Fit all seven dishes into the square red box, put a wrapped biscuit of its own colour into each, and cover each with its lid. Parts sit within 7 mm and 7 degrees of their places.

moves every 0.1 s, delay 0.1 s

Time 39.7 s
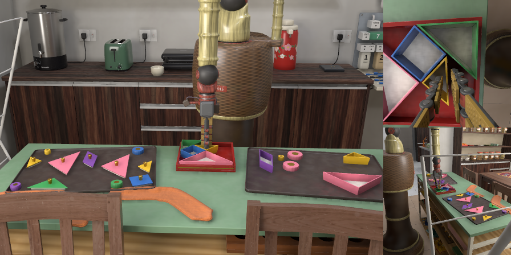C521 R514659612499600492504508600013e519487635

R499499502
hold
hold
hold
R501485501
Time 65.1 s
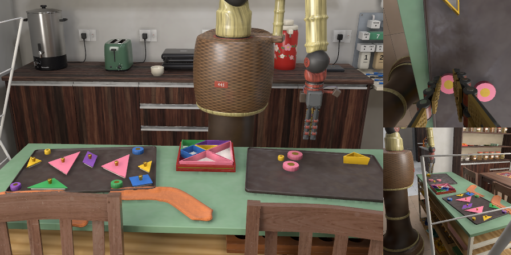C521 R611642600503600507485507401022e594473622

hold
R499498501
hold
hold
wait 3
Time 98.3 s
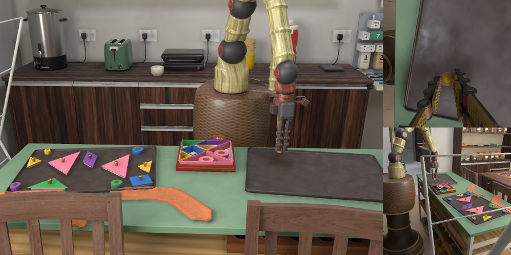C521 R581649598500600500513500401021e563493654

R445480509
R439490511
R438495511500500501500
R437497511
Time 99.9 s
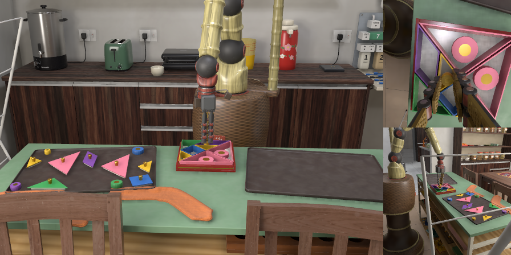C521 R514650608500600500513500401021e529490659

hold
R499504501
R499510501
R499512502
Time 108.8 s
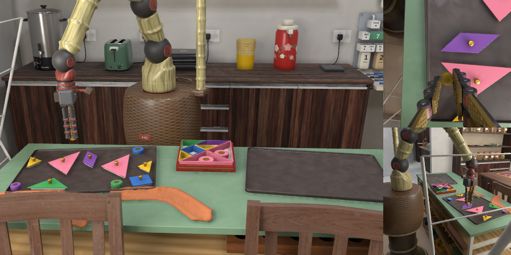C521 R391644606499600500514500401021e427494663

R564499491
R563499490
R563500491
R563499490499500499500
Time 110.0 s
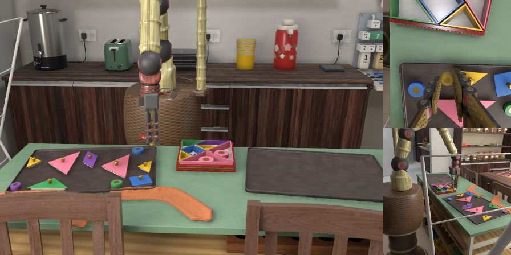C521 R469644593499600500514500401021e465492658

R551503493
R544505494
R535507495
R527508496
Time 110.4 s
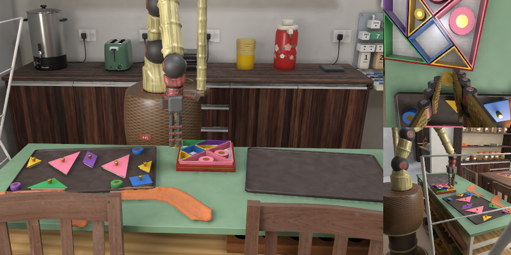C521 R488646590499600500514500401021e474495654

R517509498
R509508499
R503505501
hold
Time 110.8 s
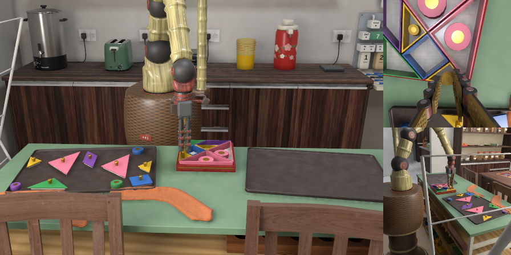C521 R493650589500600500514500401021e477498652

hold
hold
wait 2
R498498501
hold
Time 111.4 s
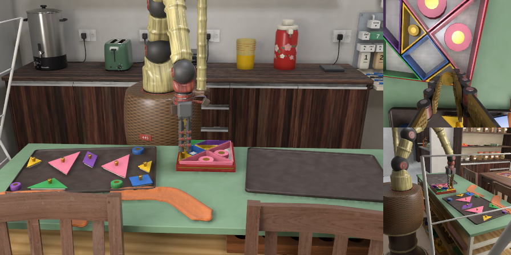C521 R493650589500600500514500401021e477498652

R498498501
hold
hold
hold
R500504501
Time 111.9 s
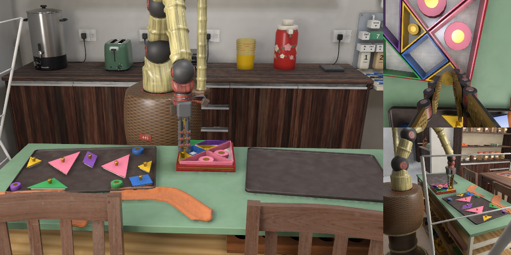C521 R493650589500600500514500401021e476498652

R500510500
R500512500
R500509500500500500510
R500504501499500500509
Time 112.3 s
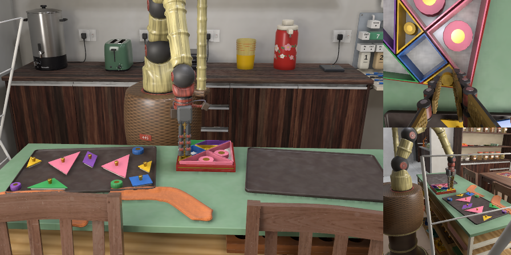C521 R493655589500600500514500401021e477501648

hold
hold
hold
R499499501
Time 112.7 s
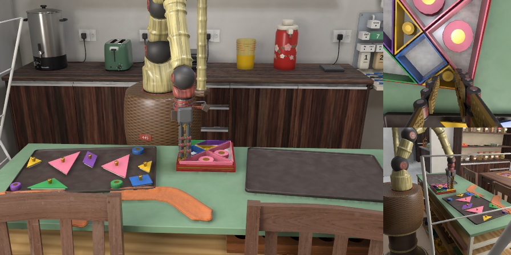C521 R493655589500600499514499401030e477501649

hold
hold
hold
R499486502
R495474504500500500530
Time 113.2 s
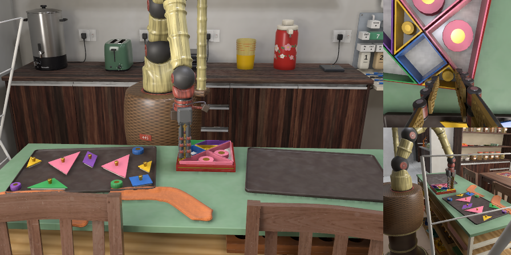C521 R493655589500600499514499401031e477500649

R482468511500499500500
R466472520501498500500
R453480526500497500500
R446489530500497500500
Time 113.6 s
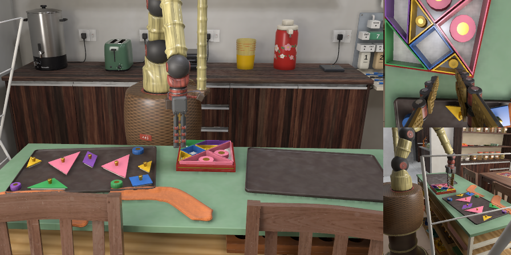C521 R483644594500600499516499401038e469491660

R444496532501497500500
R447499530501497500500
R452502527501497501500
R459504524500497501500
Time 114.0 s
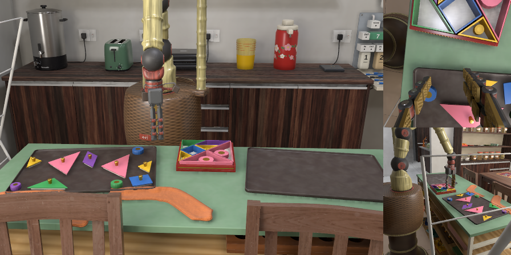C521 R461643606501600499520499402061e459488667

R467506520
R474508515501499501500
R483510510
R491510506
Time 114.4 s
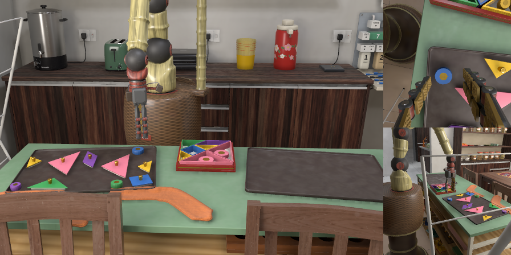C521 R448646613501600500522500402060e454488668

R496505503
hold
hold
hold
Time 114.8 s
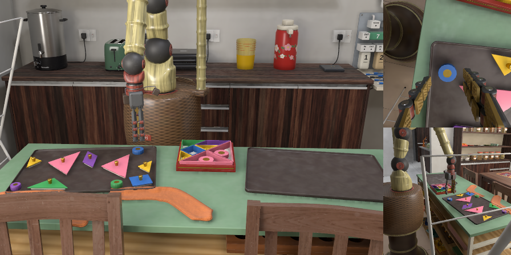C521 R447648614500600500522500402061e454489667

R498509501
R497518500
R498523501
R499521500499500500500
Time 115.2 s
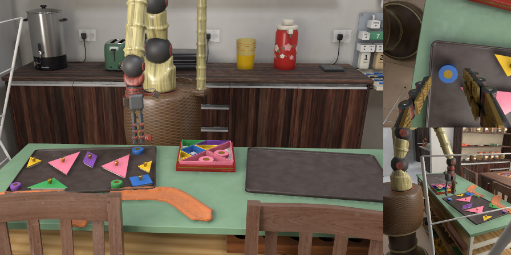C521 R446653614500600501522501403061e452493661

R499518502
R499513502499500500481
R499506501
R500502501
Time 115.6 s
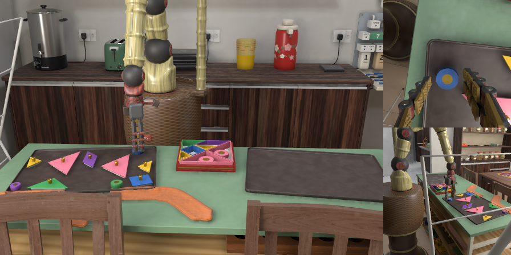C521 R446661614500600500522500403061e452496656

hold
hold
hold
hold
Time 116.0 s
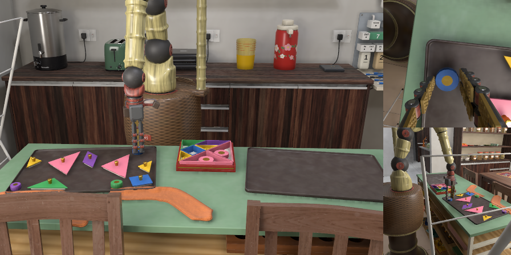C521 R446661614500600500522500403043e452497656

hold
hold
R499487501
R501474501
R510464499
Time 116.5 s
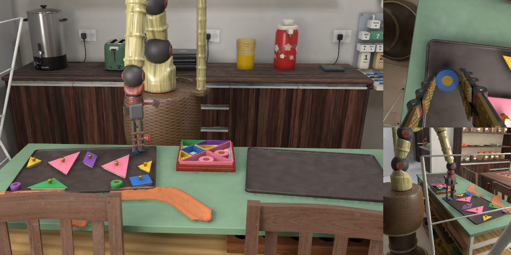C521 R446656613500600500522500403043e452494660

R522464497
R538471491
R551481488
R558490487
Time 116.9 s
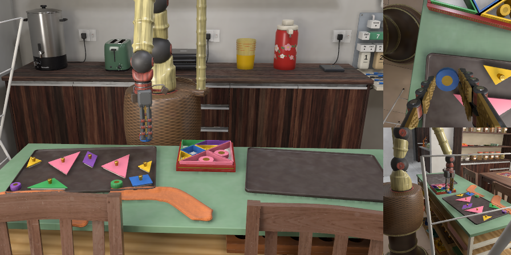C521 R461645610500600500522500403043e460488668

R559495487
R557498488
R554500489
R548503491500499499500
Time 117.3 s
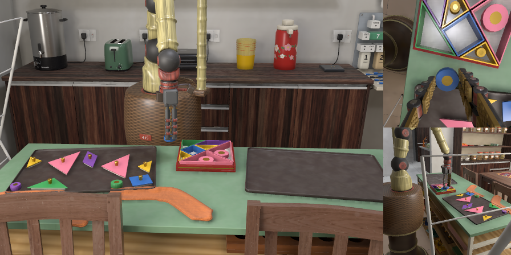C521 R484644605499600500522500403043e471490665

R541504492
R532506493
R525508495
R516510498
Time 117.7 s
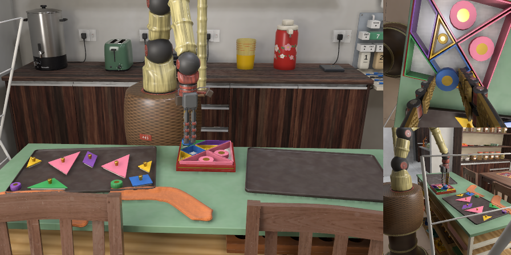C521 R499647602499600500523500403043e479493661

R508509499
R502505501
R500500501
hold
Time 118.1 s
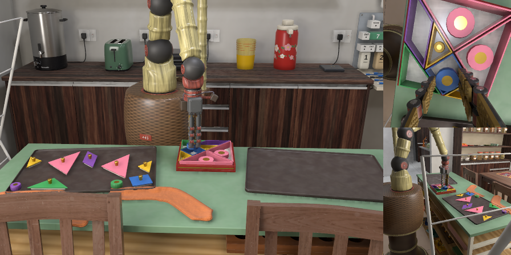C521 R501650601500600500523500403043e480495659

hold
R500504501499501500500
R500510501
R500512501
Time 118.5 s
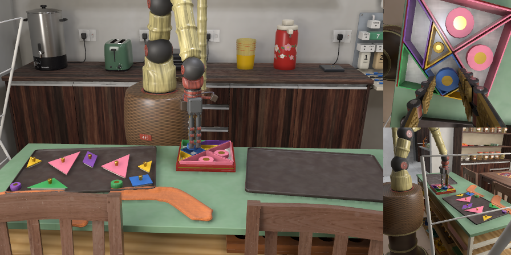C521 R501652602500600499522500403043e481496657

R500509501500500500508
R500505502
hold
hold
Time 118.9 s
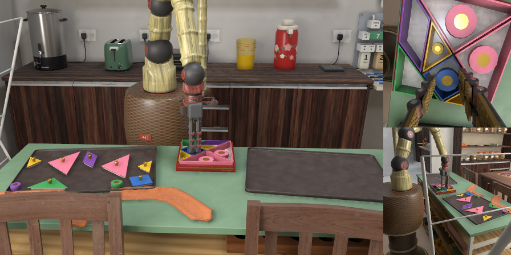C521 R502655601500600500522500403043e482498655

hold
hold
hold
hold
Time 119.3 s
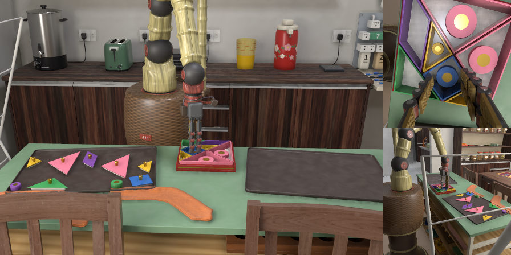C521 R501655601500600500522500403051e482498655

R499498501
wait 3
R499486500
R495474497500500500504
R483469486
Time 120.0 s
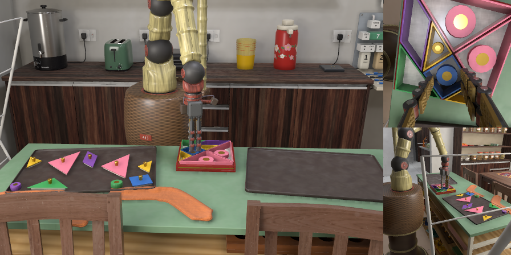C521 R501650601500600499522499403051e480495658

R469475475
R458482463
R452490458
R449495456500500500500
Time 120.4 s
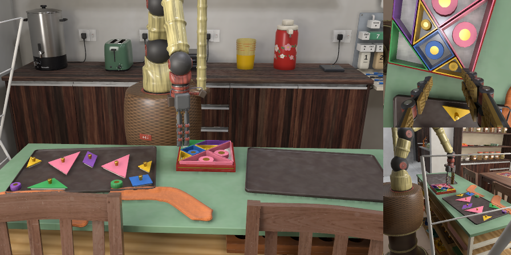C521 R488643589500600500522500403055e474494657

R449497457
R449498458
R449498457
R449500458
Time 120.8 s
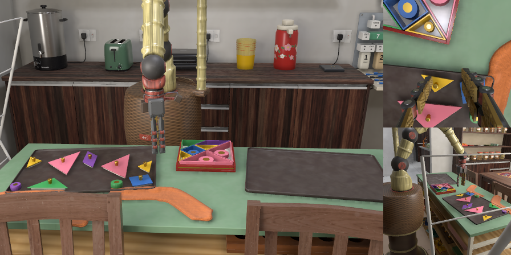C521 R467642571501600501522500402055e464499648

R451501459
R456502463
R462504468
R470506474
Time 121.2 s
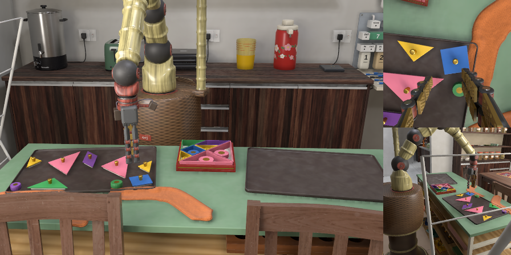C521 R446644552501600501522500403055e453510635

R477508481
R485509488
R491508494
R496505499
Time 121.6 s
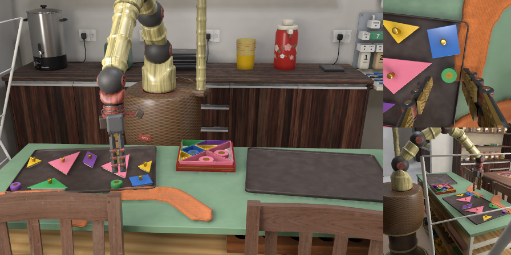C521 R439648546500600501522500403055e449516630

hold
R500498501
hold
R499500500
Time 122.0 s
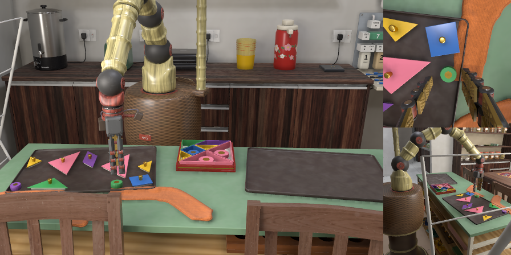C521 R438648546500600500522500403055e449516630

R496507499
R494515498
R495522499
R498522500
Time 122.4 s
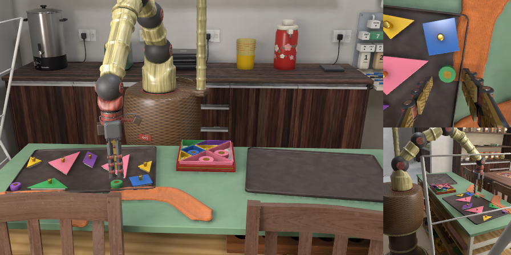C521 R437654545500600500522500402055e448520627

R500518502
R500512502499500500481
R500506502
R500502501
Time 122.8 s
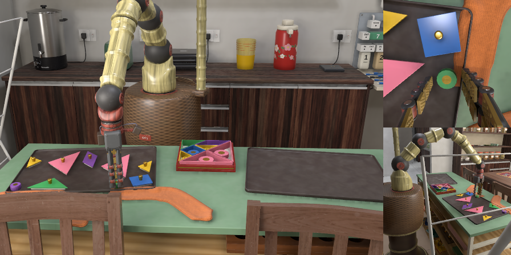C521 R437661545500600500522500402055e448523625

hold
Re498503491
hold
hold
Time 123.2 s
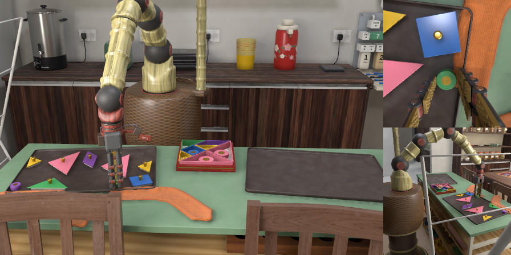C521 R437661545500600500522500402038e448523625

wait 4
R499499502
hold
hold
R500485502
R501471504
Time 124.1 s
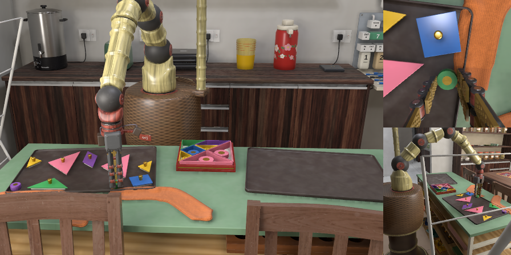C521 R437660545500600500522500402037e448522625

R510460513
R520462527
R531471540
R538481548
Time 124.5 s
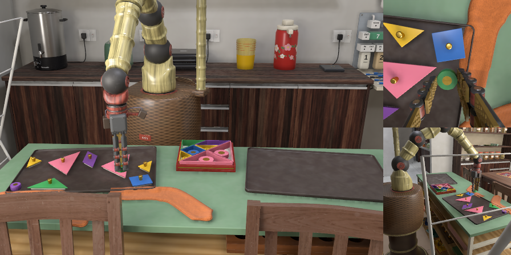C521 R444645554500600499522499403037e452509636

R542491553
R542495553
R542498554
R542498554
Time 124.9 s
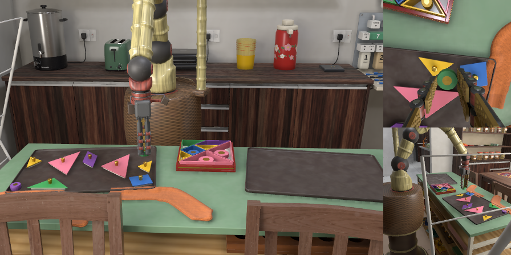C521 R462643576500600499522499403037e461498650

R542498555
R542499554
R541499553
R540500551
